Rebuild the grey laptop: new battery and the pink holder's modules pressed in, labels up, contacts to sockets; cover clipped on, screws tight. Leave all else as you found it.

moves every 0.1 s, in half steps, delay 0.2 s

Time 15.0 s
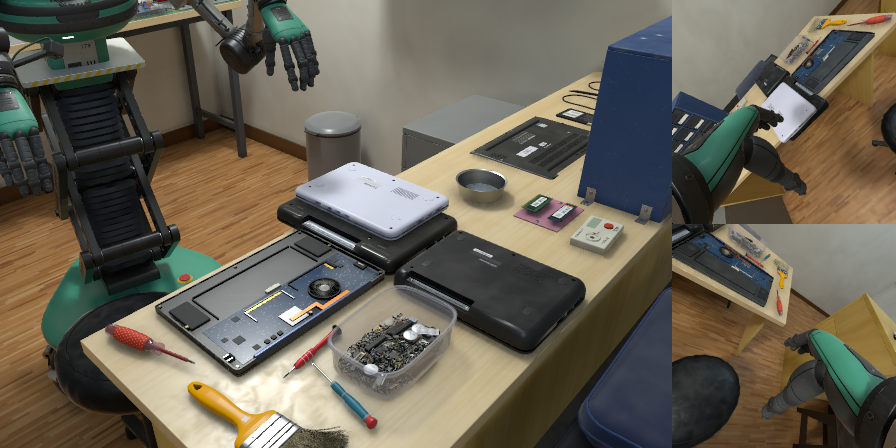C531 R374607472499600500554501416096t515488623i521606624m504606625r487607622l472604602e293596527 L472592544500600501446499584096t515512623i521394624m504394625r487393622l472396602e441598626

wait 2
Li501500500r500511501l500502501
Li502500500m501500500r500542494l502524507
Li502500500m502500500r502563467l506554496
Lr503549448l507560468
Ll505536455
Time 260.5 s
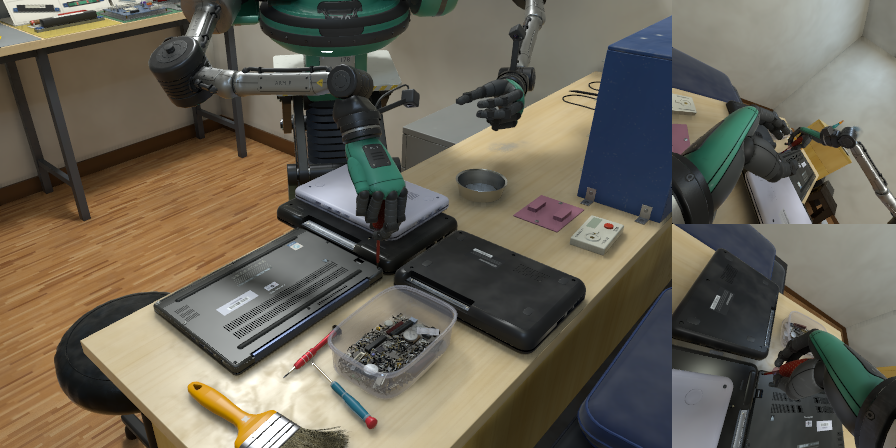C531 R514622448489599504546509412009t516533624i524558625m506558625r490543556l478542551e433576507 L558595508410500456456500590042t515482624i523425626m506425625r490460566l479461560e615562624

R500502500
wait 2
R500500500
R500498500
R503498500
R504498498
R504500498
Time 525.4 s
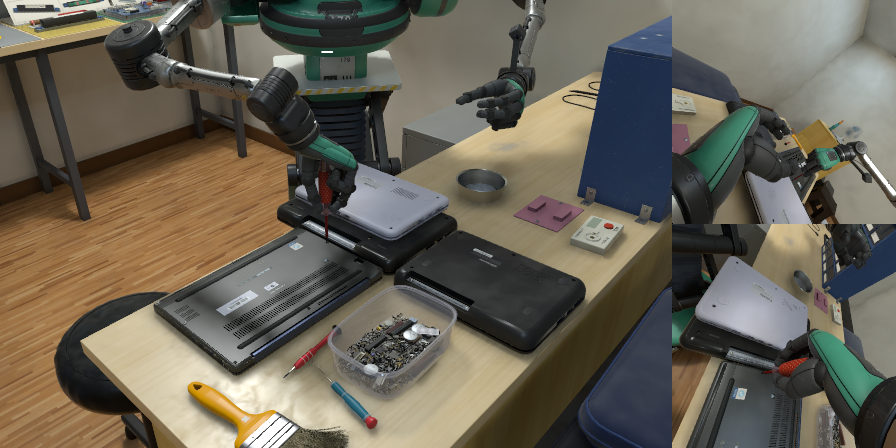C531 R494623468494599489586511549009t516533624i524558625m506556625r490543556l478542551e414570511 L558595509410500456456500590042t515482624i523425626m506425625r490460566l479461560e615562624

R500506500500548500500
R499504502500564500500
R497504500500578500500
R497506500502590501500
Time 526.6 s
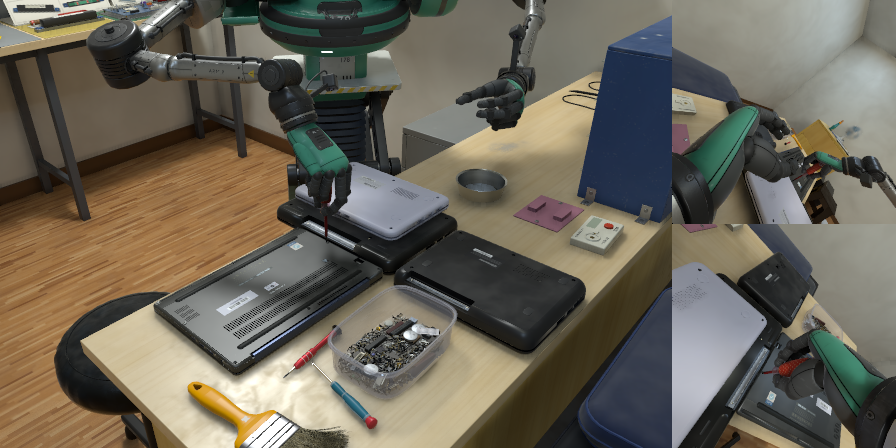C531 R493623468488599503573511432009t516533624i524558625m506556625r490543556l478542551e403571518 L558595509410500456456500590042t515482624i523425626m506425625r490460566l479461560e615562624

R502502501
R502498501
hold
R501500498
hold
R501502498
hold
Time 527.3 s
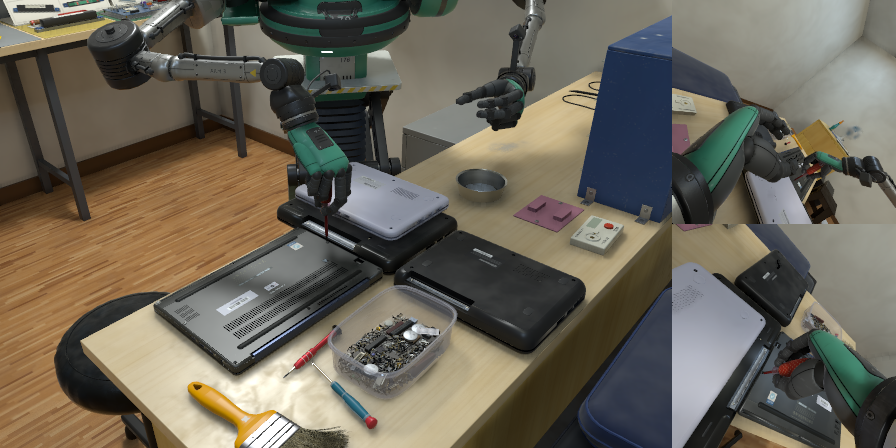C531 R493623468488599503572511431009t516533624i524558625m506556625r490543556l478542551e404571517 L558594508410500456456500590042t515482624i523425626m506425625r490460566l479461560e615562624

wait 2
R500500500
R500498500
R500496497
R501498496
hold
R501502498
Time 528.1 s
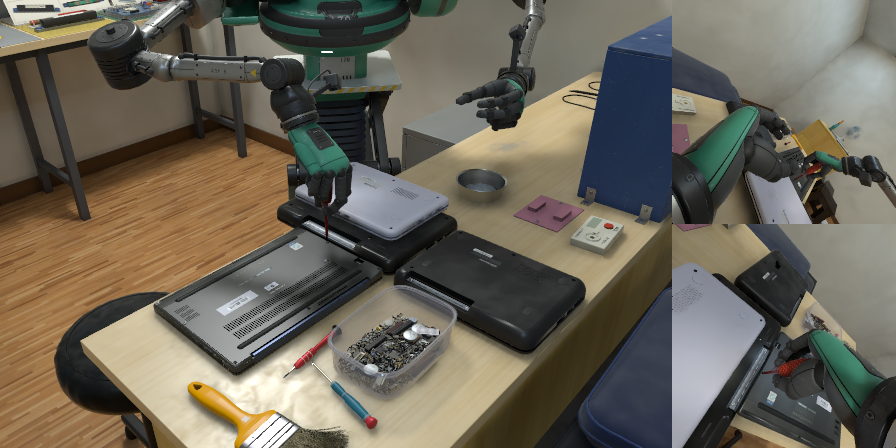C531 R493623468488599503572511431009t517533624i524558625m506556625r490543556l478542551e404571517 L558595508410500456456500590042t515482624i523425626m506425625r490460566l479461560e615562624

R500502500
hold
hold
hold
hold
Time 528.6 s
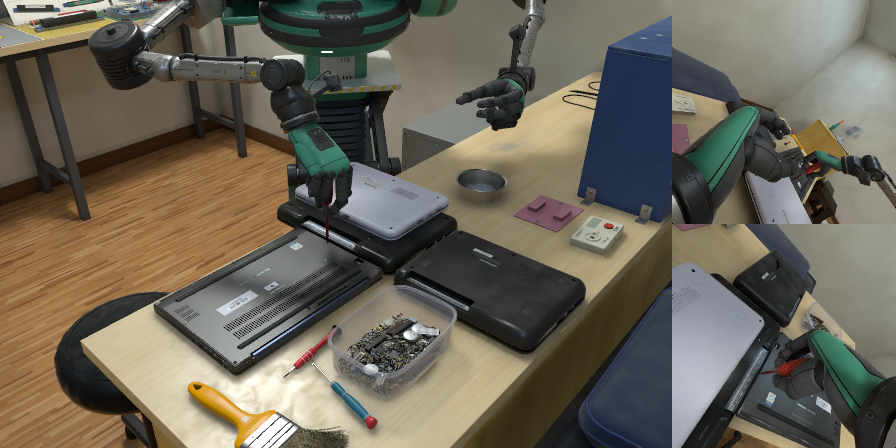C531 R493623467488599503572511431009t517533624i524558625m506556625r490543556l478542551e404571517 L558595509410500456456500590042t515482624i523425626m506425625r490460566l479461560e615562624

R499500502t501516495
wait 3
R500500500500508500500
R498502499500522500500
R497504500500538500500
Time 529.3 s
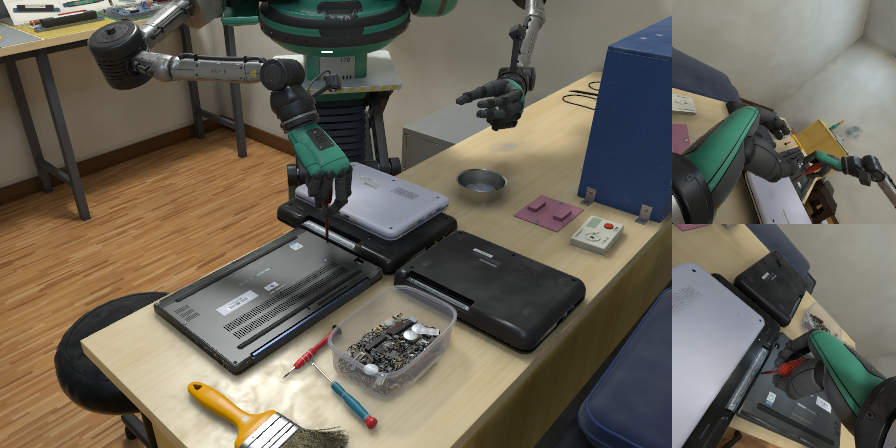C531 R493623467488599503571511431009t516533624i524558625m506556625r490543556l478542551e404571517 L558594508410500456456500590042t515482624i523425626m506425625r490460566l479461560e615562624

R497504500499552502500
R497504500500568503500
R497504500502584501500
R497504500500592500500
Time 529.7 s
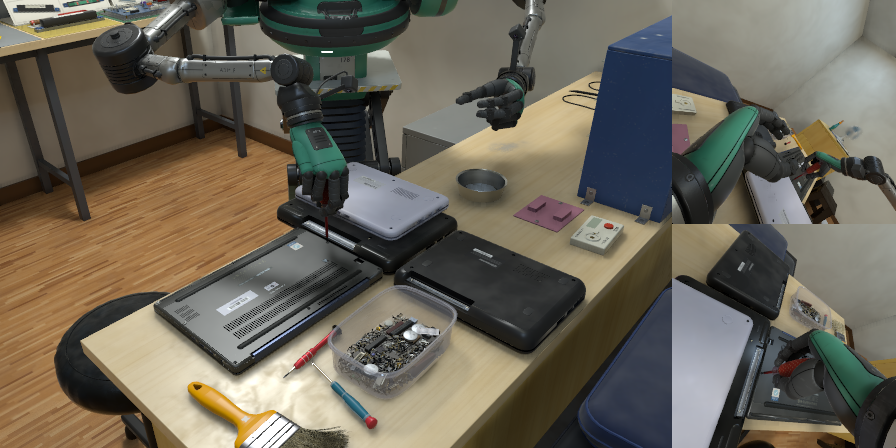C531 R493623467489599506547511412009t516533624i524558625m506556625r490543556l478542551e406573517 L558594509410500456456500590042t515482624i523425626m506425625r490460566l479461560e615562624

R497504500499592502500
R499504502500582503500
R499506502500566503500
R499506502499544502500
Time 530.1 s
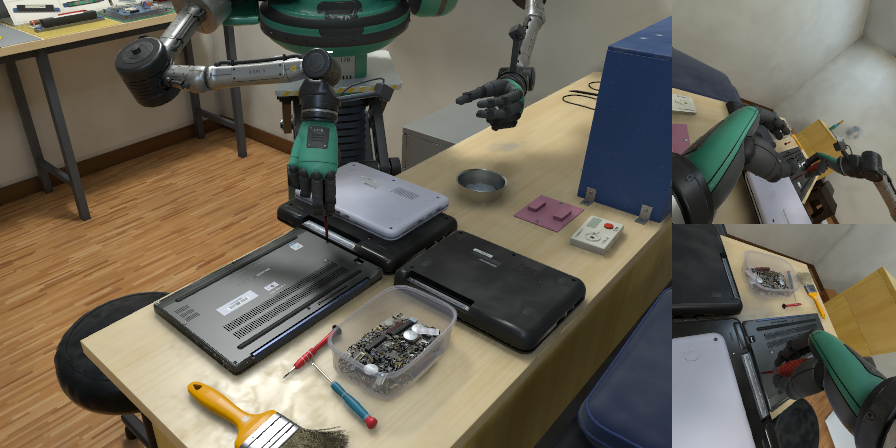C531 R493623468496599511485511402009t516533624i524558625m506556624r490543556l478542551e415578514 L558594509410500456456500590042t515482624i523425626m506425625r490460566l479461560e615562624

R499504502500522500500
hold
hold
R500496500
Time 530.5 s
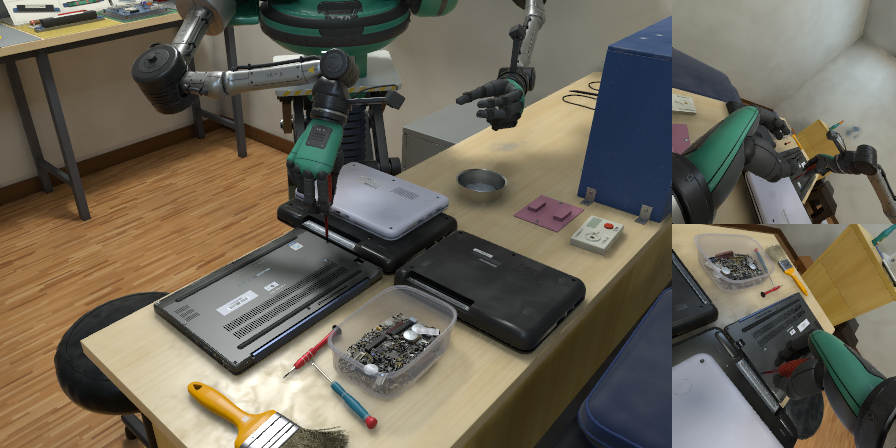C531 R493623468499599512459510409009t516533624i524558625m506556624r490543556l478542551e423581512 L558594509410500456456500590042t515482624i523425626m506425625r490460566l479461560e615562624

R500490500502492501500
R501490498502452501500e466478504
R501496498500410500500e436470513
R502498501500388500500
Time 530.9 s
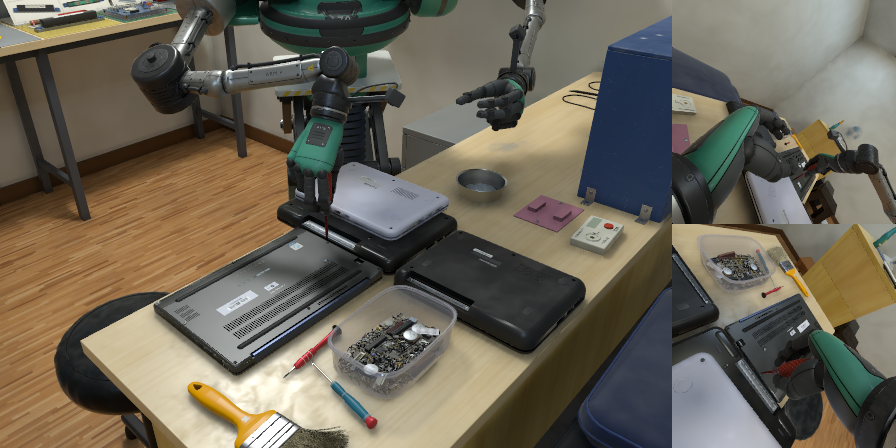C531 R493622468498599513461511409009t516533624i524558625m506556625r490543556l478542551e423581512 L558595508410500456456500590042t515482624i523425626m506425625r490460566l479461560e615562624

R502500504500384500500
R503498503501384498500
R502498501501384498500e456470516
R503498500500386497500
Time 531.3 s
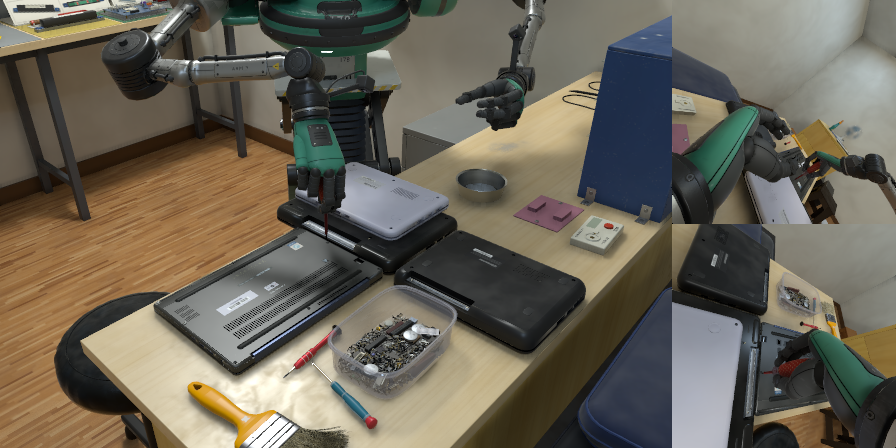C531 R493622468488599508541512410009t516533624i524558625m506556625r490543556l478542551e410575515 L558594509410500456456500590042t515482624i523425626m506425625r490460566l479461560e615562624

R502496501500388497500
R502498501500388497500
R502496501501388496500
R502498501503388497500
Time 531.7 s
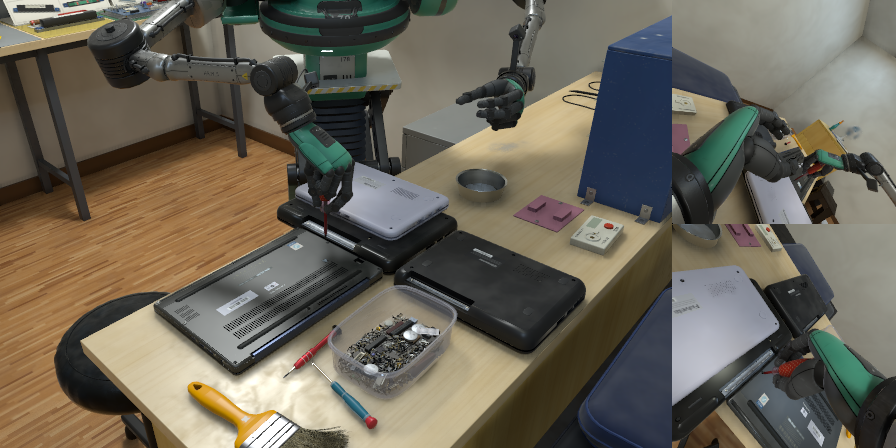C531 R493622468486599497594513469009t516533624i524558625m506556625r490543556l478542551e404571517 L558595509410500456456500590042t515482624i523425626m506425625r490460566l479461560e615562624

R502498501501384498500
R500498503501382498500
R500498503501384498500
R500500503500384500500e580482464
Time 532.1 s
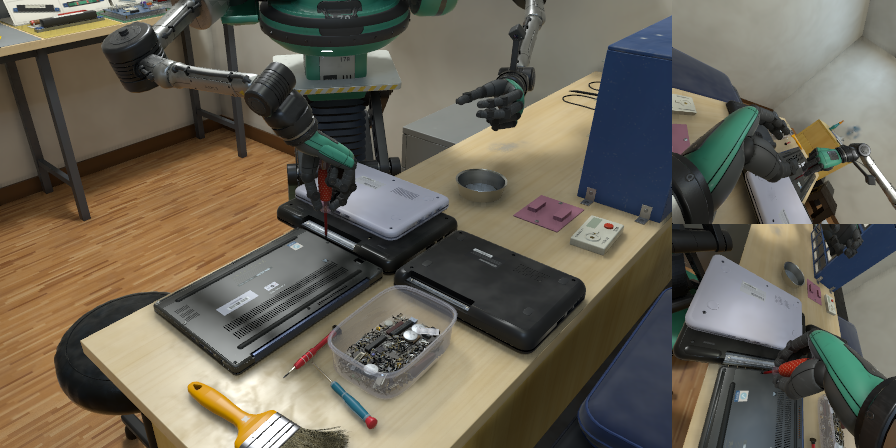C531 R493622468493599489587511548009t516533624i524558625m506556625r490543556l478542551e412571512 L558595508410500456456500590042t515482624i523425626m506425625r490460566l479461560e615562624

R499500502500382500500
R497498500502382501500
R497500500502386501500e570466477
R499500502502422501500
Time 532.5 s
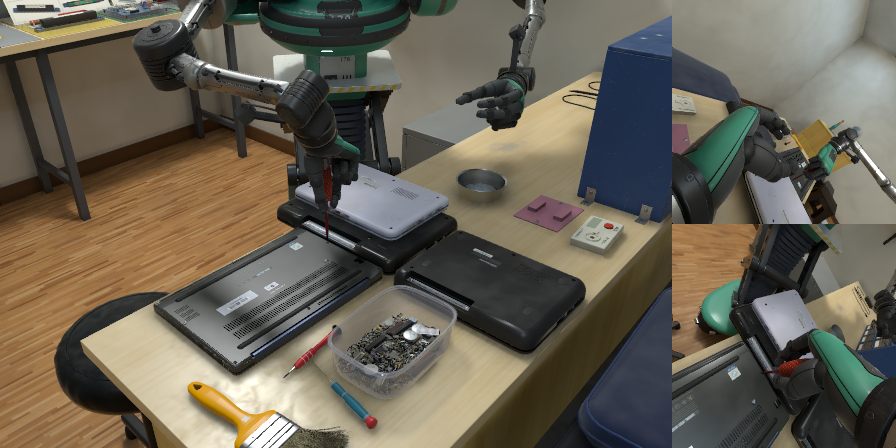C531 R494622468503599487532511594009t516533624i524558625m506556625r490543556l478542551e427568505 L558595508410500456456500590042t515482624i523425626m506425625r490460566l479461560e615562624

R497498500500466503500
hold
R500498500
hold
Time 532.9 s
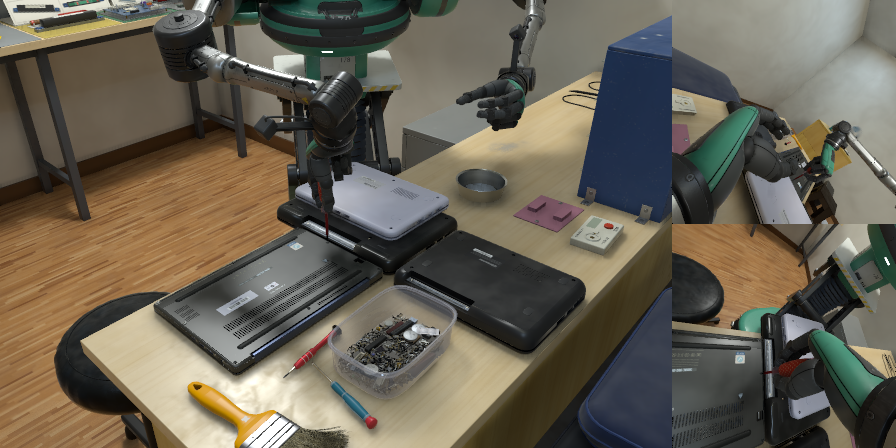C531 R493622468509599492477510597009t516533624i524558625m506556625r490543556l478542551e437564502 L558595508410500456456500590042t515482624i523425626m506425625r490460566l479461560e615562624

R503502500
R501506498e503496500
R501506498e503496500
R500502500e500498500
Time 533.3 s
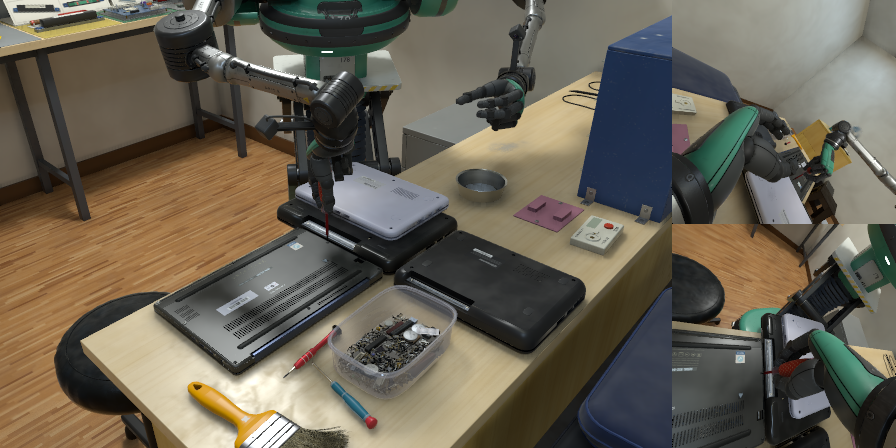C531 R494622468509599492477510597009t516533624i524558625m506556625r490543556l478542551e437564502 L558595508410500456456500590042t515482624i523425626m506425625r490460566l479461560e615562624

hold
hold
hold
R499500502
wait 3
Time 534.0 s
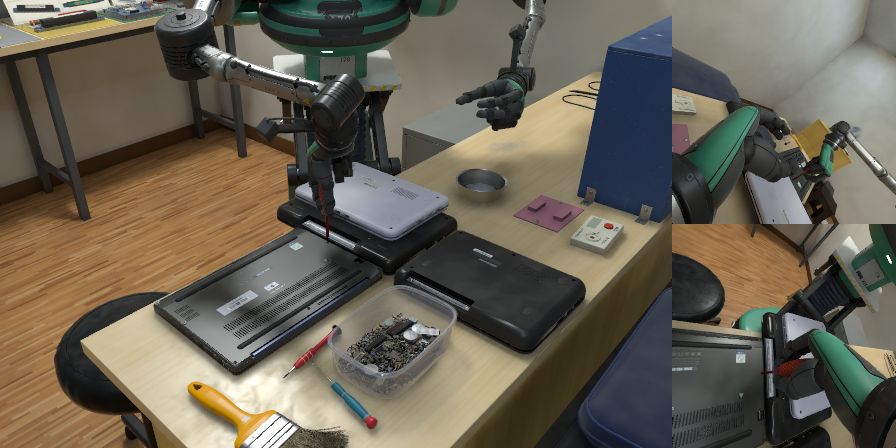C531 R494623468509599492477510597009t516533624i524558625m506556625r490543556l478542551e438563502 L558595508410500456456500590042t515482624i523425626m506425625r490460566l479461560e615562624

R500502500500508500500
R500502500500524500500
R500502500500540500500
R501504498500554500500
R501504498500572500500
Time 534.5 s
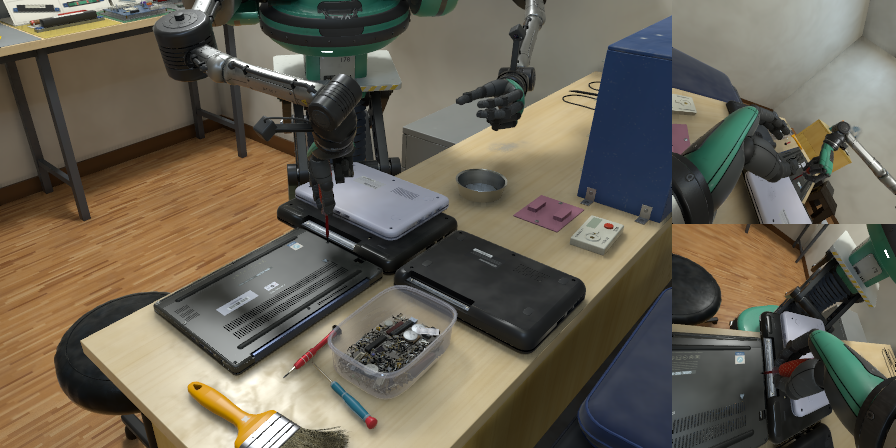C531 R494623468508599491484510598009t516533624i524558625m506556625r490543556l478542551e437564502 L558595509410500456456500590042t515482624i523425626m506425625r490460566l479461560e615562624

R500504500500590500500
R500502500498598499500
R498504499498596499500
R498504499500586500500
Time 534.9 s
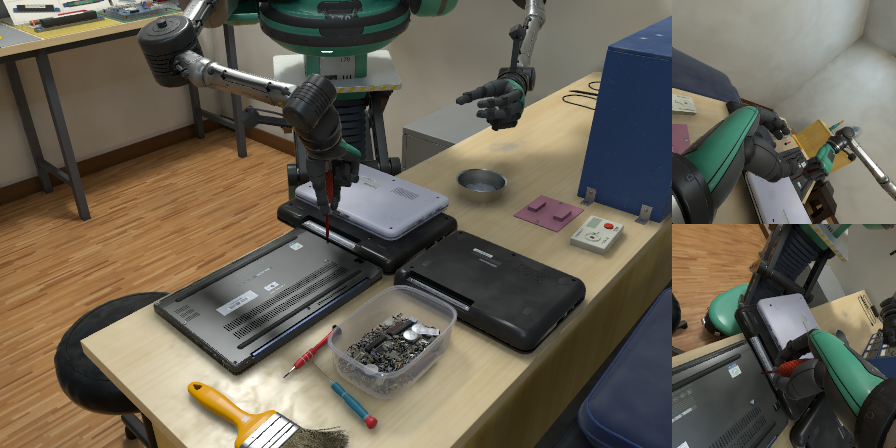C531 R494623468502599488533511594009t516533624i524558625m506556624r490543556l478542551e428567505 L558595509410500456456500590042t515482624i523425626m506425625r490460566l479461560e615562624

R498504499501570498500t503517495
R500504500501548498500
R500504500
R500504500500506500500
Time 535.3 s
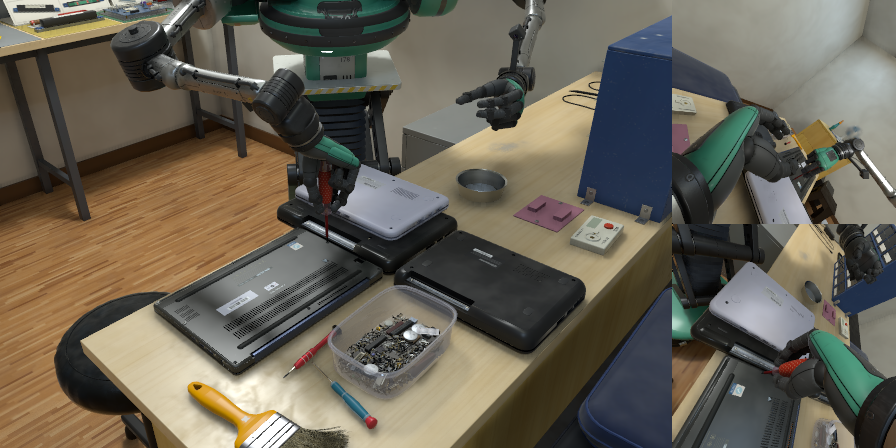C531 R494623468495599488581511558009t516533624i524558625m506556624r490543556l478542551e416570510 L558594509410500456456500590042t515482624i523425626m506425625r490460566l479461560e615562624

hold
hold
R500504500500508500500
R500504500500524500500
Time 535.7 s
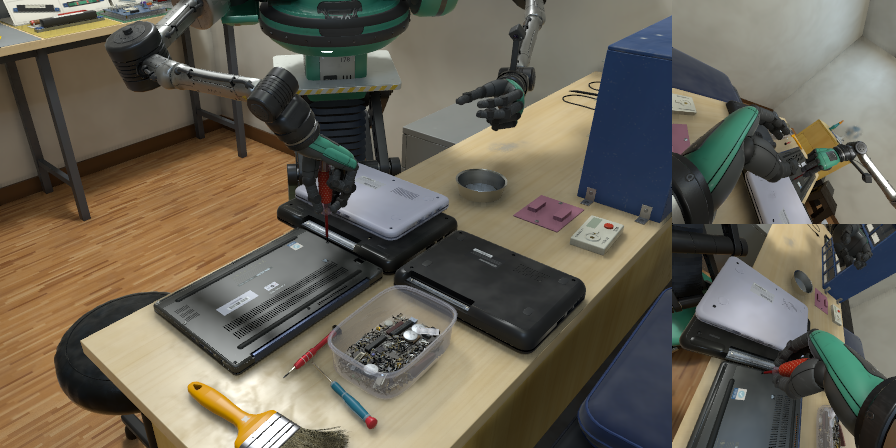C531 R494623468494599489586511549009t516533624i524558625m506556625r490543556l478542551e414570511 L558595509410500456456500590042t515482624i523425626m506425625r490460566l479461560e615562624

R498504499500544500500
R498504499500560500500
R498506499500574500500
R498506499500586500500
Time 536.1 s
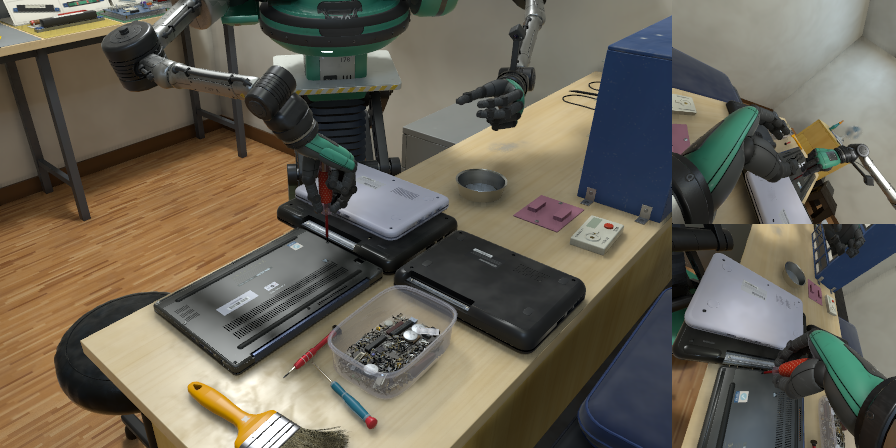C531 R494623468492599490593511534009t516533624i524558625m506556625r490543556l478542551e411571513 L558594509410500456456500590042t515482624i523425626m506425625r490460566l479461560e615562624

R498504499500592500500
R498506499500592500500
R498506499500584500500
R500506500500570500500
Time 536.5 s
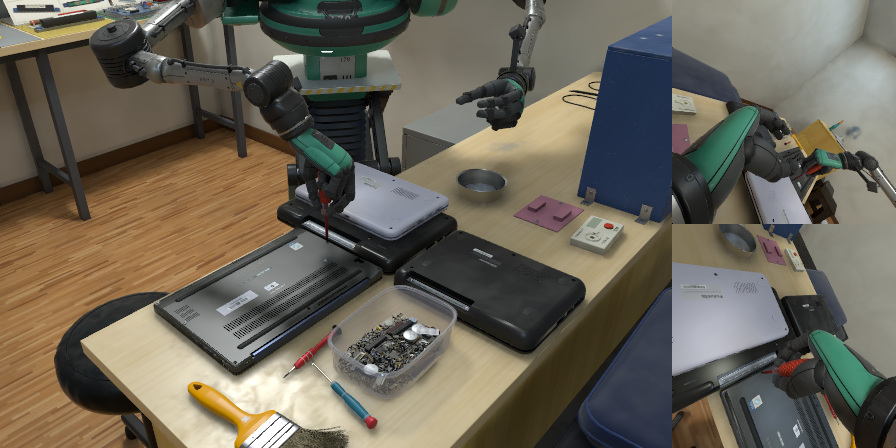C531 R493623468487599496597512477009t516533624i525558625m506556625r490543556l478542551e404570517 L558594509410500456456500590042t515482624i523425626m506425625r490460566l479461560e615562624

R500504500500548500500
R500504500500524500500
hold
hold
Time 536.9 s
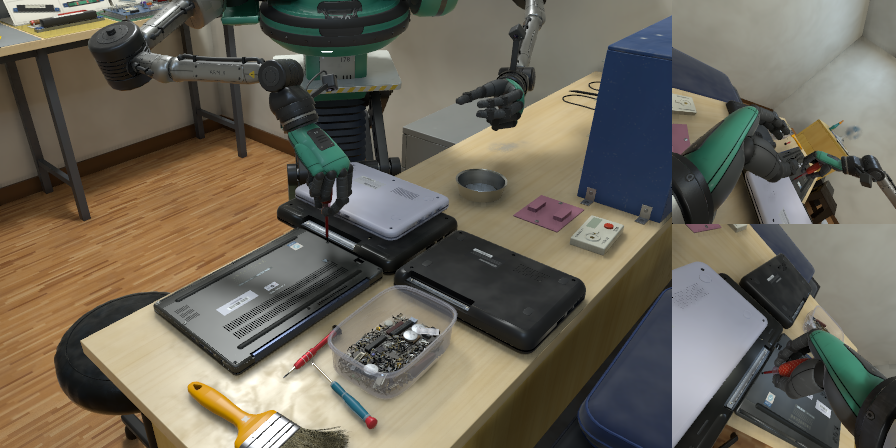C531 R493623468487599503574511433009t516533624i525558625m506556625r490543556l478542551e404572518 L558594509410500456456500590042t515482624i523425626m506425625r490460566l479461560e615562624

R500506500500502500500
R500506500500514500500
R499506502500530500500
R497506500500546500500
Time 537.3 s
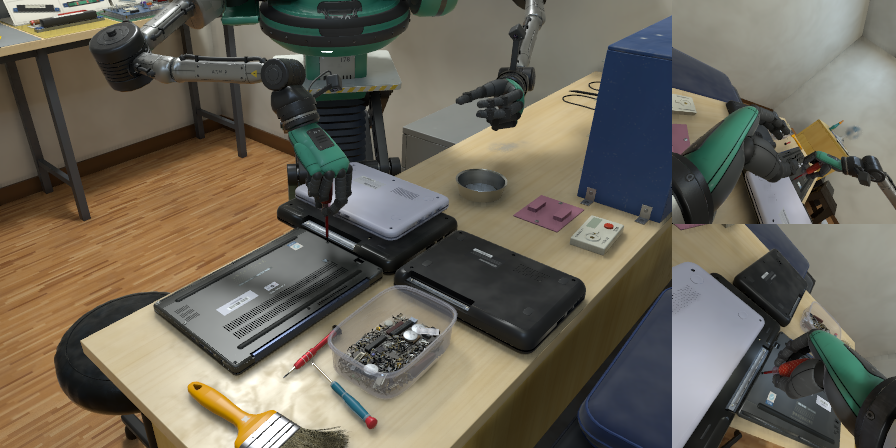C531 R493623467488599503570511430009t516533624i524558625m506556624r490543556l478542551e404572518 L558594509410500456456500590042t515482624i523425626m506425625r490460566l479461560e615562624

R497506500500560500500
R500504500502576501500
R500504500502590501500
R500506500500592500500
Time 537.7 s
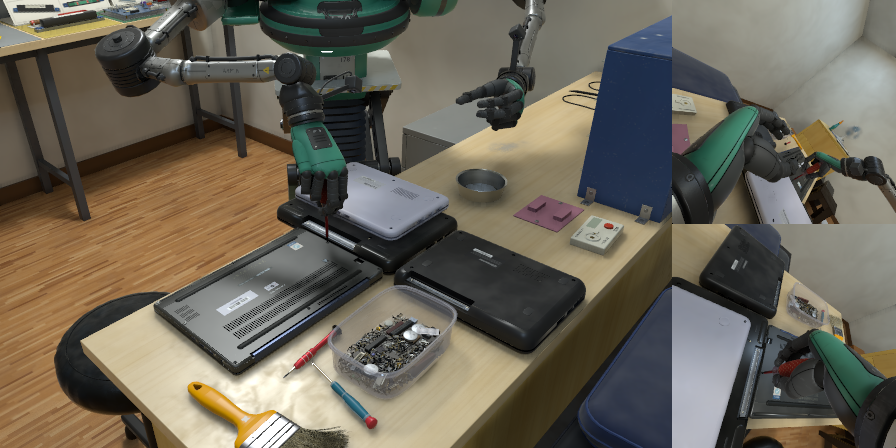C531 R493623468490599507541511409009t516533624i525558625m506556625r490543556l478542551e406574517 L558594509410500456456500590042t515482624i523425626m506425625r490460566l479461560e615562624

R499506502500588500500
R499504502502574501500
R500504500500558503500
R500504500499534502500
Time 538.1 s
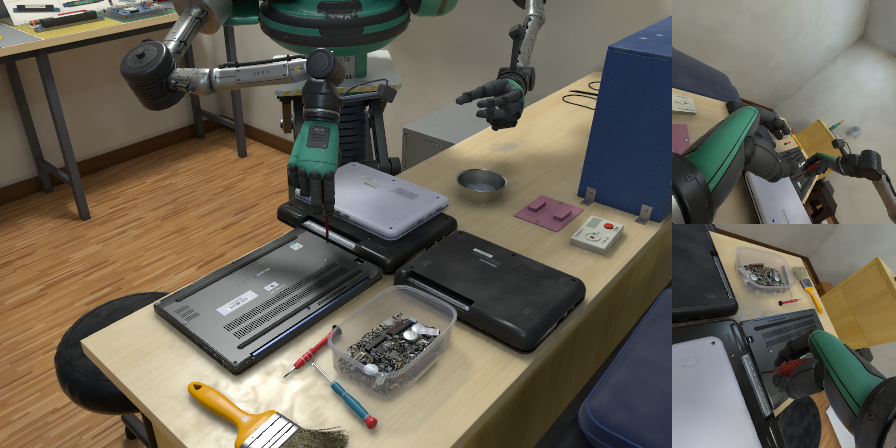C531 R493623468497599512479511403009t516533624i525558625m506556625r490543556l478542551e417580514 L558594509410500456456500590042t515482624i523425626m506425625r490460566l479461560e615562624

hold
hold
R500496500
R500490500502492501500
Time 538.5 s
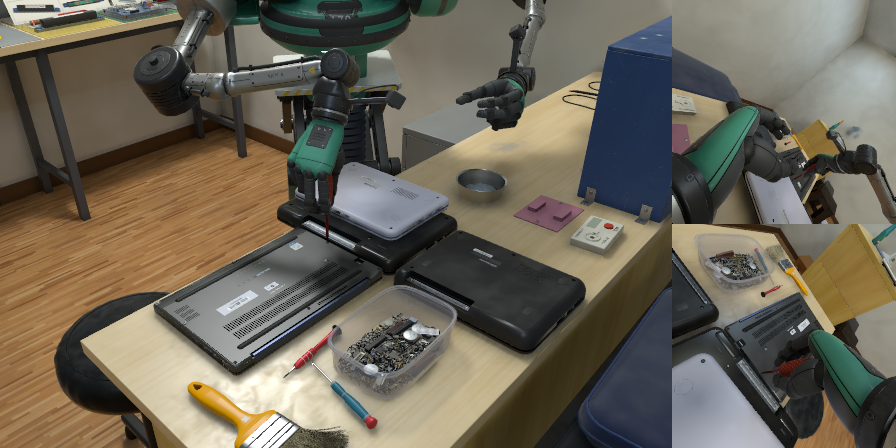C531 R493623468499599512459511409009t516533624i525558625m506556625r490543556l478542551e423582513 L558594509410500456456500590042t515482624i523425626m506425625r490460566l479461560e615562624

R503490500502452501500
R503494500500410500500t501517494m500496499e436472513
R502498501501390498500
R502498501501384498500
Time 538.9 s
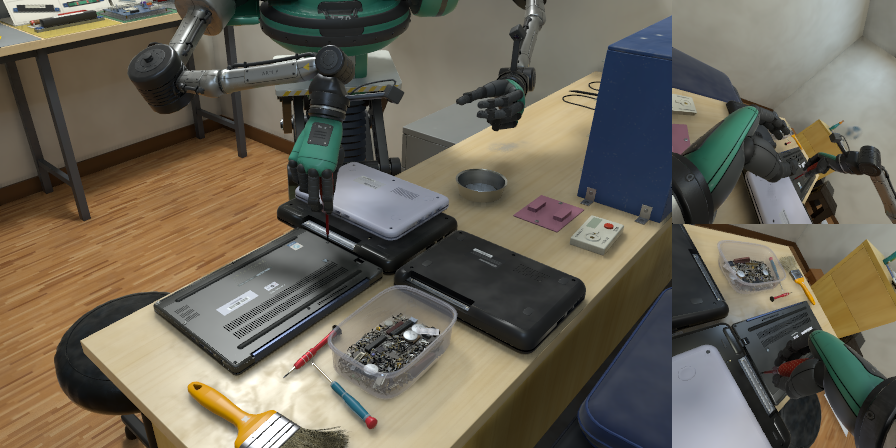C531 R493622468495599513481511402009t516533624i525559625m506556625r490543556l478542551e421581513 L558595508410500456456500590042t515482624i523425626m506425625r490460566l479461560e615562624

R502498501501382498500e440470521
R503498503500384497500
R502498501500386497500
R502498501500388497500
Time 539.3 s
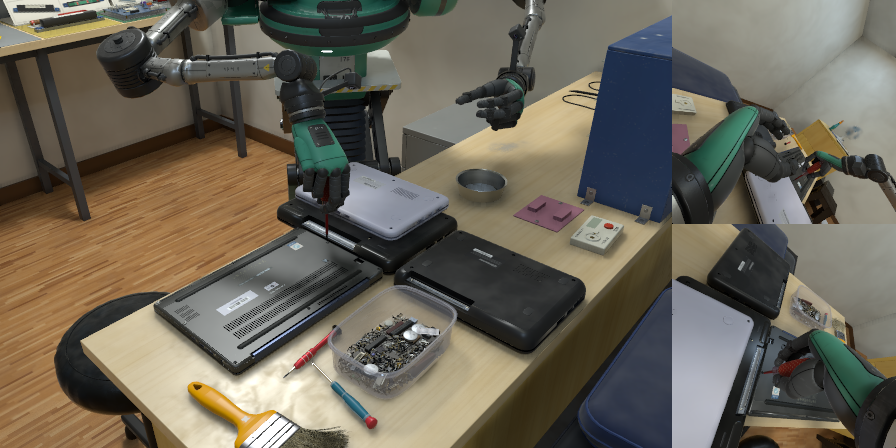C531 R493622468487599506560513421009t516533624i525559625m506556625r490543556l478542551e407575517 L558594508410500456456500590042t515482624i523425626m506425625r490460566l479461560e615562624

R502496501500390497500
R502496501500390497500
R502498501501386498500
R502498501501384498500
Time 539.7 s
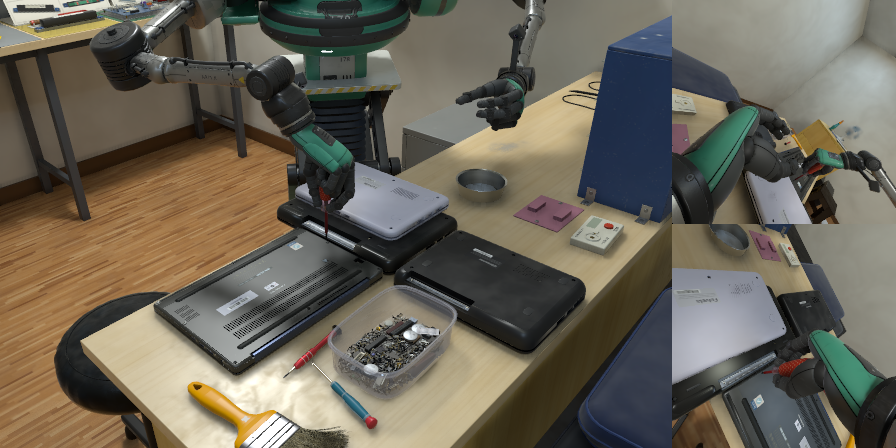C531 R493622468487599495599512488009t516533624i525559625m506556625r490543556l478542551e405572517 L558594509410500456456500590042t515482624i523425626m506425625r490460566l479461560e615562624

R502498504501384498500
R500498503501384498500e574486462
R499498502500382500500
R499500502502382501500
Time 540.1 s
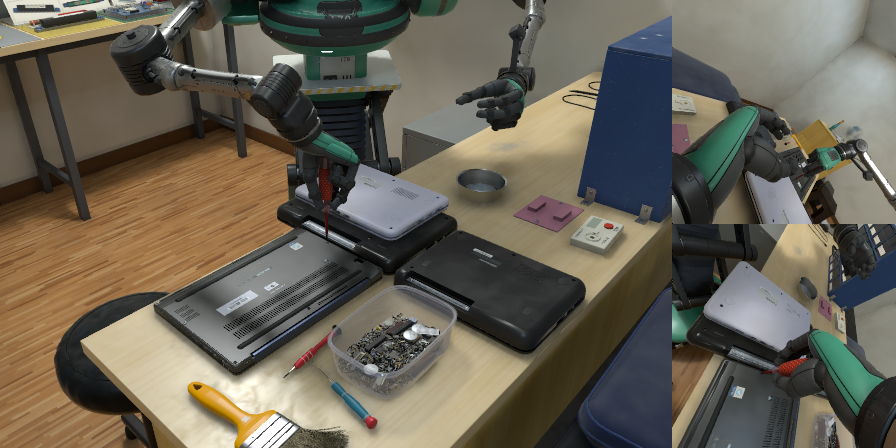C531 R494622468496599487575512565009t516533624i525559625m506556625r490543556l478542551e416572511 L558595508410500456456500590042t515482624i523425626m506425625r490460566l479461560e615562624

R499502502502382501500
R499500502502386501500e567462477
R499498502500422503500
R499498502500466503500
